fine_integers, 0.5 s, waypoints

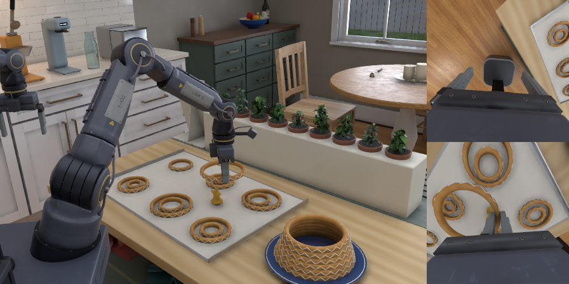R 354 -568 110, 0 0 -100, -100 -2 0, 12. L 443 49 275, 0 0 -100, 0 -100 0, 110. Base. Camera -877 -462 728, 93 -5 -37, -8 -100 -4
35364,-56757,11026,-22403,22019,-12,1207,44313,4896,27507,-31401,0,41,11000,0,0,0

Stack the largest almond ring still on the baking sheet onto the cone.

18211,-65954,13274,-21869,22539,-87,0,44326,4911,27511,-31405,0,20,11000,0,-1,-1
